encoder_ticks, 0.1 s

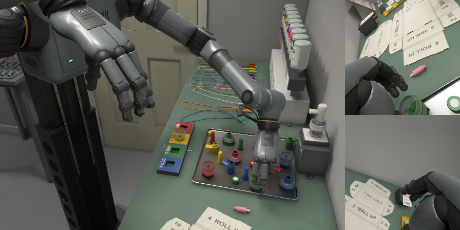R joints 60 98 -34 132 85 -77 56, 516 -253 507, 0 0 -100, 100 0 0, 96, tips 17 -13 122, 29 106 124, 6 107 125, -18 107 121. L joints 38 42 -48 76 81 -51 -42, 617 165 72, 0 0 -100, -43 90 0, 49, tips 16 -14 124, 26 -79 125, 6 -79 125, -13 -40 67. Torso joints 828. Base. Camera 851 -530 729, -53 66 -53, 79 61 -4
2733,3161,1660,3547,3018,1169,2683,96,17,-13,122,29,106,124,6,107,125,-18,107,121,2483,2521,1505,2917,2972,1470,1565,49,16,-14,124,26,-79,125,6,-79,125,-13,-40,67,828,0,0,2048

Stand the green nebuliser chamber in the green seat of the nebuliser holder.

2733,3162,1660,3547,3018,1170,2683,96,17,-13,122,29,106,124,6,107,125,-18,107,121,2479,2510,1503,2901,2971,1479,1553,49,16,-14,124,27,-79,125,6,-79,125,-13,-40,66,828,0,0,2048
